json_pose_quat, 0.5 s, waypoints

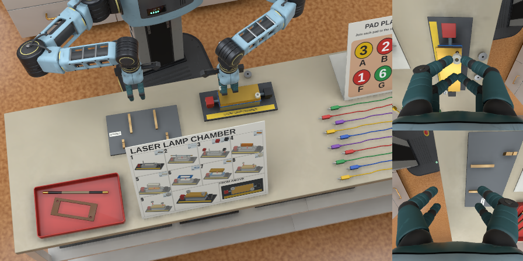R 350 -200 937, 0 0 -100, 98 -21 0, 70, tips 19 -43 131, 19 43 131, -19 43 131, -19 -43 131. L 448 88 905, 0 0 -100, -98 20 0, 12, tips 19 12 130, 19 -16 131, -19 -6 128, -19 6 128. Base. Camera 1239 -310 2625, -36 13 -92, 36 93 -1
{"right": {"position": [0.350, -0.200, 0.937], "rotation": [0.000, 0.778, 0.628, 0.001], "gripper": 0.070, "thumb": [0.019, -0.043, 0.131], "index": [0.019, 0.043, 0.131], "middle": [-0.019, 0.043, 0.131], "ring": [-0.019, -0.043, 0.131]}, "left": {"position": [0.448, 0.088, 0.905], "rotation": [0.001, -0.633, 0.774, 0.000], "gripper": 0.012, "thumb": [0.019, 0.012, 0.130], "index": [0.019, -0.016, 0.131], "middle": [-0.019, -0.006, 0.128], "ring": [-0.019, 0.006, 0.128]}, "base": [0.000, 0.000, 0.000]}

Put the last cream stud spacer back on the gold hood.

{"right": {"position": [0.350, -0.201, 0.937], "rotation": [0.002, 0.778, 0.629, 0.003], "ring": [-0.019, -0.044, 0.131]}, "left": {"position": [0.447, 0.086, 0.892], "rotation": [0.000, -0.635, 0.772, -0.002], "gripper": 0.000, "thumb": [0.019, 0.002, 0.127], "index": [0.019, 0.002, 0.123], "middle": [-0.019, 0.002, 0.124], "ring": [-0.019, -0.002, 0.124]}, "base": [0.001, 0.000, 0.000]}
